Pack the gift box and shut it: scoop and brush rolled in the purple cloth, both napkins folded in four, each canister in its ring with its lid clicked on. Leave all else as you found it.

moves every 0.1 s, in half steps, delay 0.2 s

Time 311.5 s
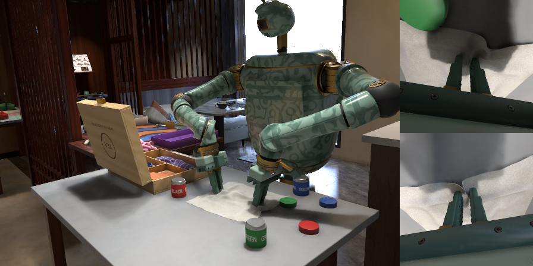C512 R511610515517597482568502573013e479543592 L540609488481597515432498427014e614528459

R500506500500500500490
hold
R500508500500500500505 L501506497500500500497
hold
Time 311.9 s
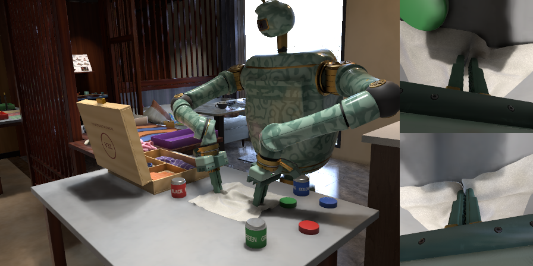C512 R511610515516597481568503573002e479543592 L540609488481597515432497427009e614528459

L500506500500500500504
R500506500
R500506500502500499495 L500508500500500500495
hold
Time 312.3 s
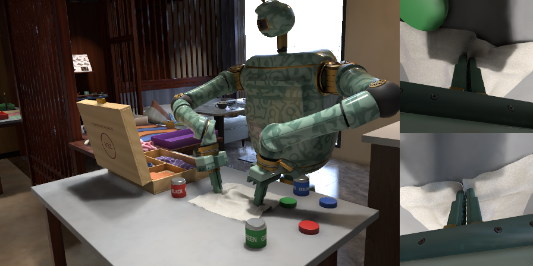C512 R511610515516597481568503573004e479543592 L540609488480597515432497427005e614528459

L502506499
hold
R500508500
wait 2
R501506502
L502508499
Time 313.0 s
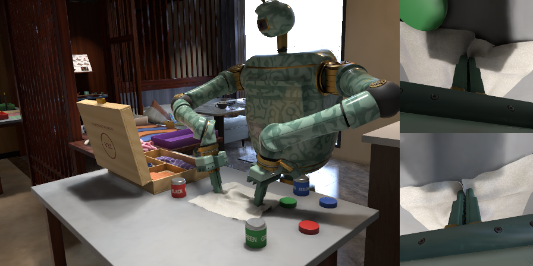C512 R511610515517597482568502573002e479543592 L540609488480597515432497427002e615528459

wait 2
R501496502 L502496499
R501482502 L502484499501498497500
R501462502502500499500 L500464500
R502450504 L501450502501500497500
R501446506502500499500 L501446506503500496500
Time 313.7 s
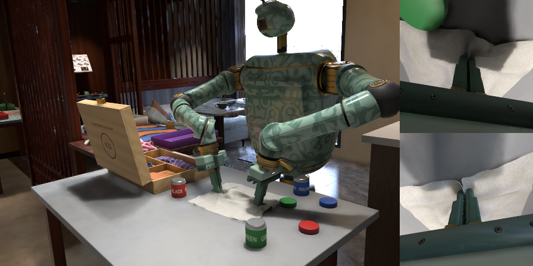C512 R511608515517597482568502573002e478542592 L540608487481597515432498427002e615528459

R502446508 L501448506
R504446514502502499500 L501450511502502499500
R505448520502504499500 L502450514502504499500
R506450522502504499500 L501450517500504500500
